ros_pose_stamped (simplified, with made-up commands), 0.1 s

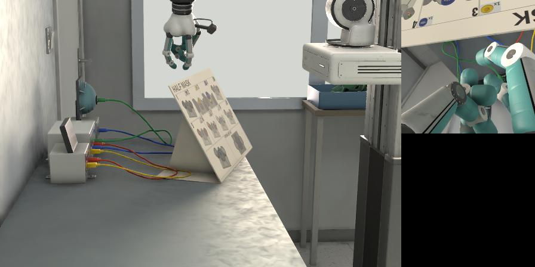R 523 -104 296, 0 -24 -97, 100 4 -1, 31, tips 0 32 91, 27 -9 146, 17 23 146, 7 -8 129, 18 4 106. Base. Camera 616 1827 515, -8 -97 -22, -100 8 1
pose: {position: {x: 0.5229, y: -0.1036, z: 0.2959}, orientation: {x: 0.688, y: 0.716, z: -0.088, w: 0.083}}
gripper: {position: 0.0314}
thumb: {thumb_x: 0.0000, thumb_y: 0.0316, thumb_z: 0.0906}
index: {index_x: 0.0269, index_y: -0.0085, index_z: 0.1465}
middle: {middle_x: 0.0166, middle_y: 0.0232, middle_z: 0.1462}
ring: {ring_x: 0.0074, ring_y: -0.0081, ring_z: 0.1289}
little: {little_x: 0.0183, little_y: 0.0039, little_z: 0.1059}
base: {forward: 0.0000, left: 0.0000, turn_left: 0.000}

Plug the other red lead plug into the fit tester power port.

pose: {position: {x: 0.5085, y: -0.1018, z: 0.2981}, orientation: {x: 0.714, y: 0.688, z: -0.093, w: 0.084}}
gripper: {position: 0.0352}
thumb: {thumb_x: 0.0000, thumb_y: 0.0284, thumb_z: 0.1000}
index: {index_x: 0.0264, index_y: -0.0083, index_z: 0.1471}
middle: {middle_x: 0.0165, middle_y: 0.0226, middle_z: 0.1460}
ring: {ring_x: 0.0114, ring_y: -0.0160, ring_z: 0.1190}
little: {little_x: 0.0215, little_y: 0.0071, little_z: 0.0966}
base: {forward: 0.0002, left: 0.0000, turn_left: 0.000}
